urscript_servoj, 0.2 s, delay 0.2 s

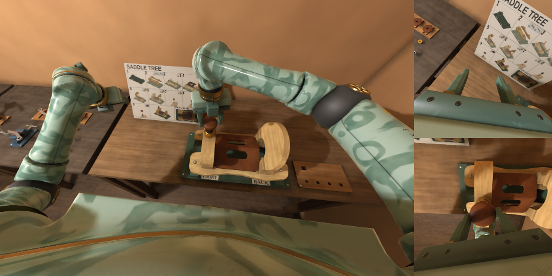R joints 79 6 -79 89 120 -123 -71, 410 32 274, -1 0 -100, 26 -97 0, 55. L joints 16 41 -2 122 65 -119 -101, 465 403 275, 57 23 -79, 37 -93 0, 62. Torso joints 489. Base. Camera 95 8 653, 54 6 -84, 11 -99 0
servoj([1.3733, 0.1062, -1.3796, 1.5601, 2.0866, -2.1466, -1.2479]) # right
rq_move(127) # right
servoj([0.2713, 0.7224, -0.0313, 2.1358, 1.1338, -2.0820, -1.7613]) # left
rq_move(111) # left
set_torso([0.489])
set_base([0.000, 0.000, 0.0000])

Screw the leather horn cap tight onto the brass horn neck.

servoj([1.4986, 0.1207, -1.5303, 1.5562, 2.1095, -1.9540, -0.4292]) # right
rq_move(139) # right
servoj([0.2748, 0.7219, -0.0331, 2.1353, 1.1354, -2.0852, -1.7594]) # left
set_base([0.000, 0.000, -0.0001])
